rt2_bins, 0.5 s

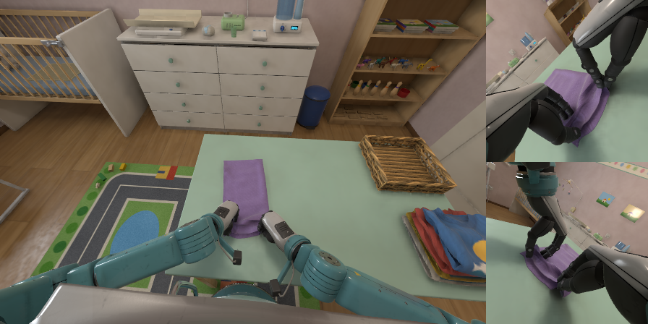R 324 -36 812, 22 26 -94, 86 40 31, 0, tips 15 41 126, 22 48 125, 5 48 126. L 337 60 796, 2 -6 -100, -98 22 -3, 25, tips 15 -24 125, 21 -64 126, 4 -64 126. Base. Camera 136 7 1374, 61 5 -79, 9 -100 0

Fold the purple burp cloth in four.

0 128 128 128 128 128 128 255 128 128 128 128 128 128 128 128 128 132 128 128 128 127 128 240 128 123 128 128 135 128 128 135 128 128 128 128
